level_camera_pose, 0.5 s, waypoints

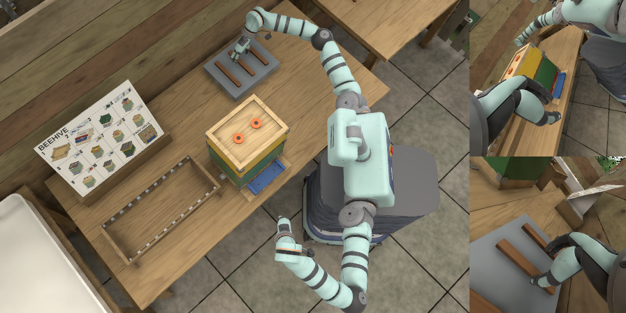R 16 1634 1061, 0 100 0, -74 0 -67, 54, tips 13 6 104, 18 73 105, 3 72 105. L 156 1452 246, 0 100 0, 7 0 -100, 26, tips 12 -20 104, 17 -58 106, 3 -59 106. Base. Camera 1740, -1 94 34, 100 1 0
R504908515500600500426500433054t500500500i500500500m500500500 L539863311500600500507500400026t500500500i500500500m500500500 B500500500

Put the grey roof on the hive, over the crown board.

R504918515500600500426500433039t500508500i500492500m500493500
